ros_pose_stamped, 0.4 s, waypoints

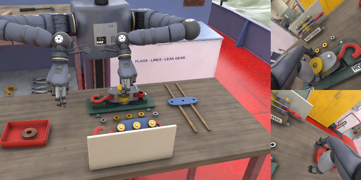R 479 -270 128, 0 0 -100, 94 -35 0, 64, tips 15 7 125, 24 86 126, 6 86 125, -10 41 66, -22 39 59. L 419 -3 81, 2 0 -100, -99 11 -2, 54, tips 15 -11 125, 23 -80 125, 7 -80 125, -10 -43 56, -22 -42 51. Base. Camera 1387 -341 734, -78 32 -54, 35 93 4
right_pose: {position: {x: 0.4794, y: -0.2700, z: 0.1283}, orientation: {x: 0.822, y: 0.569, z: 0.001, w: 0.001}}
right_gripper: {position: 0.0644}
right_thumb: {thumb_x: 0.0149, thumb_y: 0.0068, thumb_z: 0.1246}
right_index: {index_x: 0.0239, index_y: 0.0862, index_z: 0.1256}
right_middle: {middle_x: 0.0062, middle_y: 0.0863, middle_z: 0.1253}
right_ring: {ring_x: -0.0101, ring_y: 0.0407, ring_z: 0.0658}
right_little: {little_x: -0.0217, little_y: 0.0390, little_z: 0.0594}
left_pose: {position: {x: 0.4192, y: -0.0027, z: 0.0808}, orientation: {x: -0.666, y: 0.745, z: -0.007, w: 0.006}}
left_gripper: {position: 0.0539}
left_thumb: {thumb_x: 0.0153, thumb_y: -0.0111, thumb_z: 0.1245}
left_index: {index_x: 0.0231, index_y: -0.0800, index_z: 0.1251}
left_middle: {middle_x: 0.0068, middle_y: -0.0801, middle_z: 0.1254}
left_ring: {ring_x: -0.0099, ring_y: -0.0429, ring_z: 0.0562}
left_little: {little_x: -0.0219, little_y: -0.0420, little_z: 0.0509}
base: {forward: 0.0000, left: 0.0000, turn_left: 0.000}

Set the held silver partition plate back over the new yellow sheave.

right_pose: {position: {x: 0.4791, y: -0.2698, z: 0.1286}, orientation: {x: 0.822, y: 0.569, z: 0.001, w: 0.001}}
right_thumb: {thumb_x: 0.0153, thumb_y: 0.0065, thumb_z: 0.1246}
right_index: {index_x: 0.0240, index_y: 0.0871, index_z: 0.1256}
right_middle: {middle_x: 0.0062, middle_y: 0.0865, middle_z: 0.1253}
right_ring: {ring_x: -0.0101, ring_y: 0.0407, ring_z: 0.0659}
right_little: {little_x: -0.0215, little_y: 0.0390, little_z: 0.0595}
left_pose: {position: {x: 0.4159, y: -0.0029, z: 0.0806}, orientation: {x: -0.667, y: 0.745, z: -0.007, w: 0.006}}
left_gripper: {position: 0.0389}
left_thumb: {thumb_x: 0.0177, thumb_y: -0.0413, thumb_z: 0.1185}
left_index: {index_x: 0.0217, index_y: -0.0642, index_z: 0.1223}
left_middle: {middle_x: 0.0062, middle_y: -0.0658, middle_z: 0.1220}
left_ring: {ring_x: -0.0101, ring_y: -0.0424, ring_z: 0.0560}
left_little: {little_x: -0.0214, little_y: -0.0416, little_z: 0.0512}
